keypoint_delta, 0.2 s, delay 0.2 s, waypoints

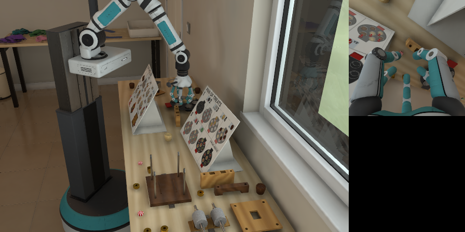R 42 759 1677, 0 100 1, 22 -1 97, 53, tips 0 -34 146, 33 -10 146, 20 27 146, -20 28 146, -33 -11 147. Base. Camera 1773, 0 46 89, 100 0 0

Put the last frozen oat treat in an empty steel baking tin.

R480510401500499503500501493t500500500i500500500m499499500r500499500l500500500 B500500500
